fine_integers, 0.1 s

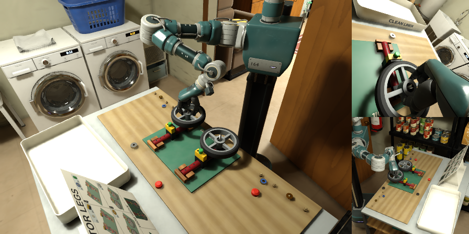R 384 -216 100, 0 1 -100, 35 -94 -1, 20, tips 15 22 124, 15 69 125, 6 45 63, -10 43 56, -22 42 51. Base. Camera 1060 118 703, -67 -39 -64, -47 88 -5
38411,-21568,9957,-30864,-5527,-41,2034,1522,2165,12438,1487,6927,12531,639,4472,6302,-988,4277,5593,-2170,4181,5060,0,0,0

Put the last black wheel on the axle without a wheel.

38428,-21546,9515,-30865,-5528,-47,534,1650,4417,11861,1819,4689,11862,640,4474,6294,-1000,4302,5584,-2099,4098,5126,-1,-5,0
